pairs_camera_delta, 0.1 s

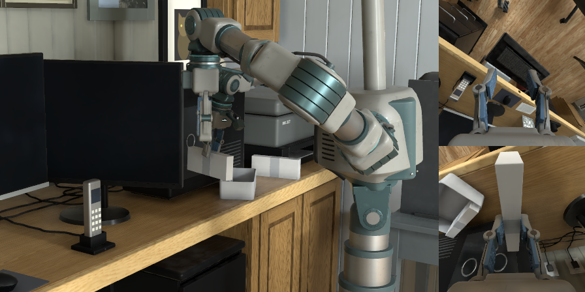R -25 16 2072, -20 93 32, -73 8 -68, 25. L -32 -29 1430, -1 98 19, 10 19 -98, 50. Base. Camera 1405, 1 -98 -19

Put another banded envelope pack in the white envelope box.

R: position x=+19 y=-4 z=+23 rotation rx=-0.6 ry=+8.5 rz=+3.1 grip=-25 | L: position x=+0 y=+0 z=+0 | base forward=+0 left=+0 turn_left=+0.0
